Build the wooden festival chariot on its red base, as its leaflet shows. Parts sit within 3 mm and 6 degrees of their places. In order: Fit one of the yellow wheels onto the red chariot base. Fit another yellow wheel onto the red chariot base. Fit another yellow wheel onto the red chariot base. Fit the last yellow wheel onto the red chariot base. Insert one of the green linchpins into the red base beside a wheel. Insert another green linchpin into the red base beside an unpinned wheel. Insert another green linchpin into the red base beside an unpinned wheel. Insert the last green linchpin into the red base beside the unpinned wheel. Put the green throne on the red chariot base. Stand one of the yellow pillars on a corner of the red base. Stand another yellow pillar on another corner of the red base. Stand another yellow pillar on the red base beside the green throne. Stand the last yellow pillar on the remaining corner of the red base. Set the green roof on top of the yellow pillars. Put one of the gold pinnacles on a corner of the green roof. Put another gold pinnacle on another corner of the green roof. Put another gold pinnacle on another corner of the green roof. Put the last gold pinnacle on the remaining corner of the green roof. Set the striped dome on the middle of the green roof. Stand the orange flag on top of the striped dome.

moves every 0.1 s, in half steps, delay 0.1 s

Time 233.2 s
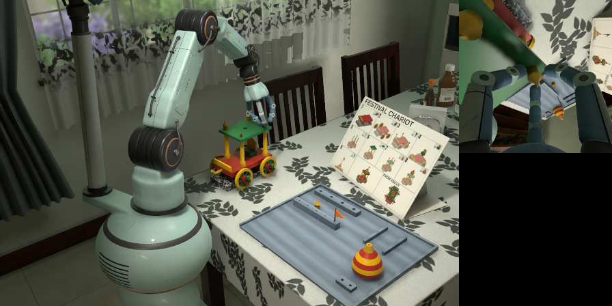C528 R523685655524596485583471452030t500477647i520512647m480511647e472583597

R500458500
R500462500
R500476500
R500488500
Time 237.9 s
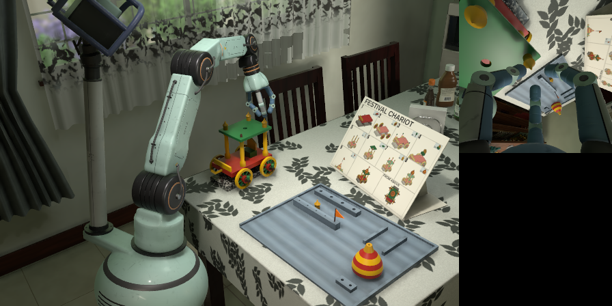C528 R522677655524596485583471452030t500477647i520512647m480511647e467609588

R500502500e501470503
R500500500e501474503
R500500500e501480503
R500498500e500486500
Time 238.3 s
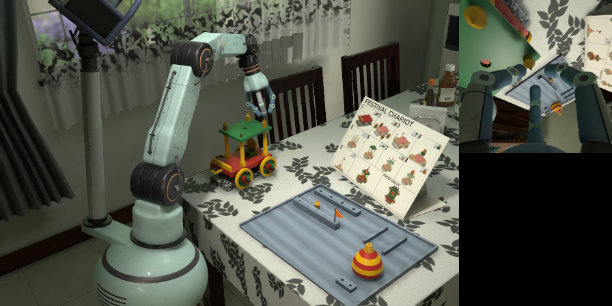C528 R523677655524596485583471452030t500477647i520512647m480511647e468603589

hold
hold
hold
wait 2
R506500492502508501500
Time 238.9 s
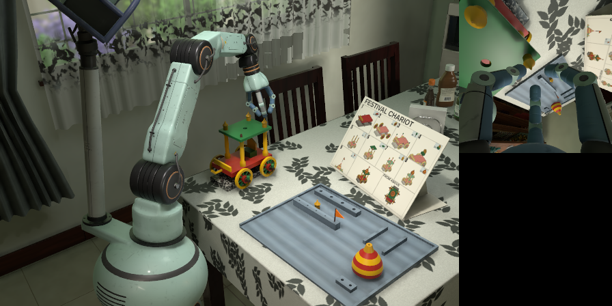C528 R523677655524596485583471452030t500477647i520512647m480511647e468603589

R514500478504518502500
R524500458506534502500
R536500439507550505500
R548504422508564506500
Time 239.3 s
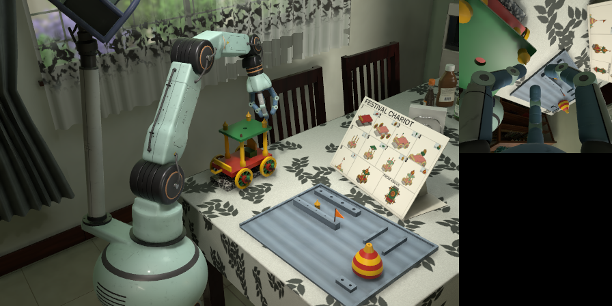C528 R526677648520597484573474436030t500477647i520512647m480511647e470601585

R553506416510570506500
R545512423507562505500
R539520434505554504500
R530524450501542503500
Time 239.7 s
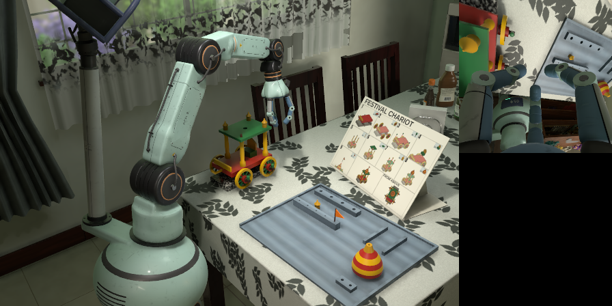C528 R536680631507598484535482408030t500477647i520512647m480511647e475600579

R524524458499536502500
R528528453499540502500
R535534443499548502500
R531532446498544504500
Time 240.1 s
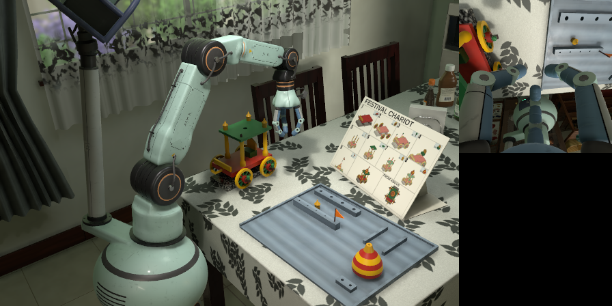C528 R542686620500599483505483402030t500477647i520512647m480511647e480601577

R528530453497538503500
R527530455497538501500
R530538450495542502500
R536556439492550503500
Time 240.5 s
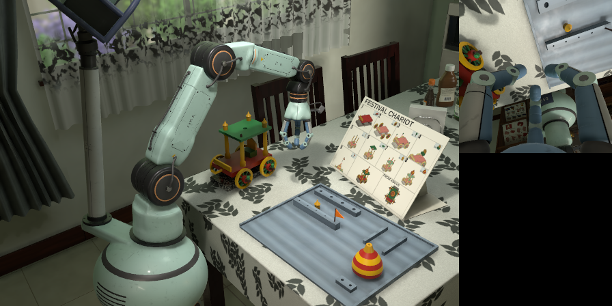C528 R549693609492598483474481405030t500477647i520512647m480511647e486605576

R541572433490554502500
R543580429490558502500
R541580433490554502500
R534578440490548502500
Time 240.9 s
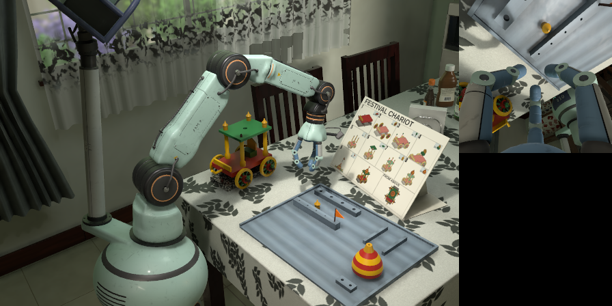C528 R558709595481597482439474425030t500477647i520512647m480511647e499614574

R526572453491540501500
R516558472494524500500
R506538490
R501518498
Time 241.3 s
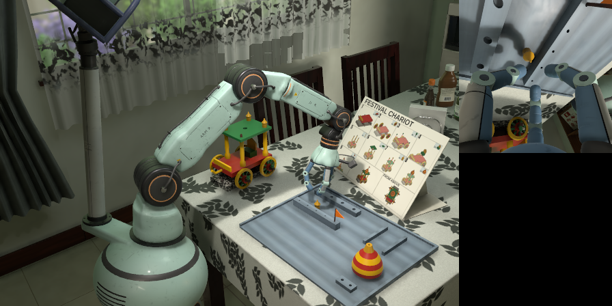C528 R562723586475595482423470444030t500477647i520512647m480511647e507621573

R500506500500500500500
R500500500
hold
R500500500
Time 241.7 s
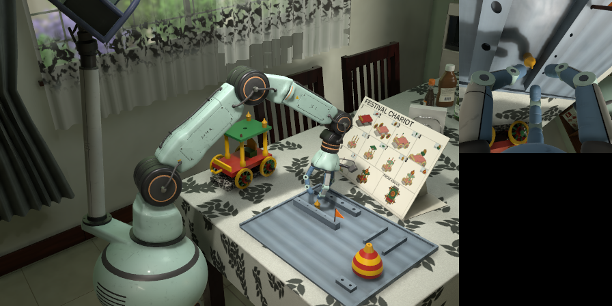C528 R562724586475595482423469444030t500477647i520512647m480511647e507622573

R502508501
R502520501
R502534501
R501542498
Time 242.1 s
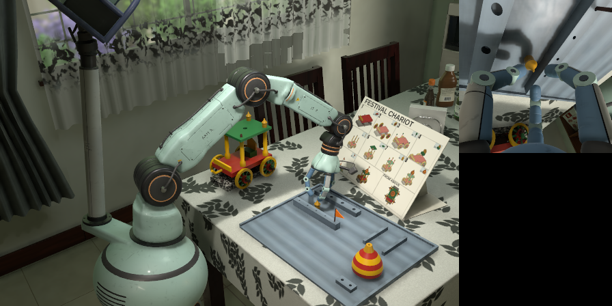C528 R563728586475595482423470444030t500477647i520512647m480511647e508624573

R501538498500498500500
R500526500
hold
R500504500
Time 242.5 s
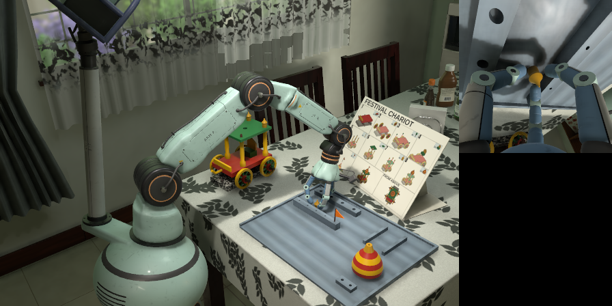C528 R563734586475595482424469443030t500477647i520512647m480511647e510627574

R500500500
hold
Rt500505500i495497500m505497500
hold
Rt500505500i495497500m505497500
Rt500505500i495497499m505497499
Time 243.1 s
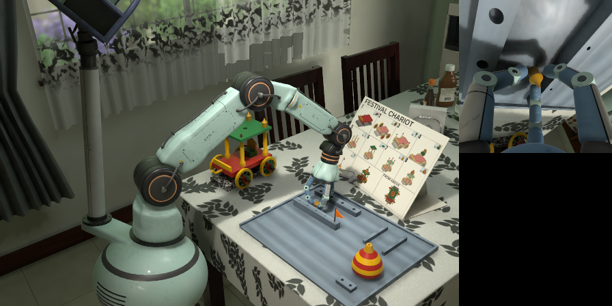C528 R563734586476595482424470443022t500481647i516510647m484509647e510627574

Rt500505500i495497499m505497499
Rt500501500i498499499m502499499
Rt500503498i494496497m506497497
Rt500505497i492495496m508496496
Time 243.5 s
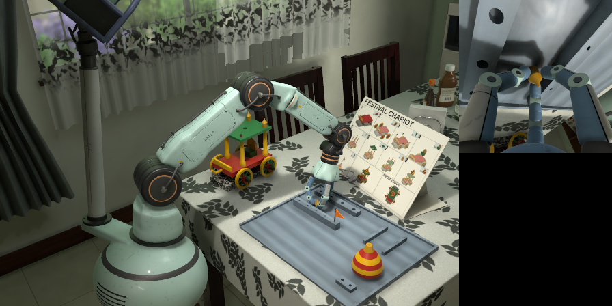C528 R563734586476595482424470443018t500483647i515509647m485508647e510627574

R500498500
R500488500
R500478500
R500472500m507496497
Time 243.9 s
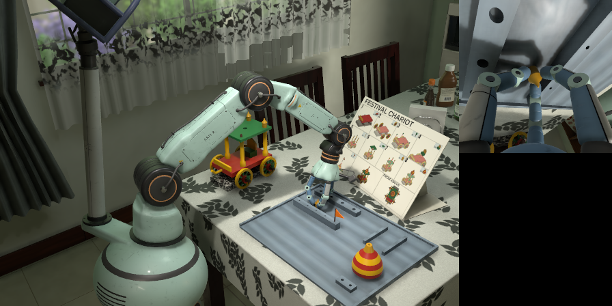C528 R563732586476595482424470443017t500483646i514508647m486508647e509625574

R500474500
R500484500
hold
R500500500
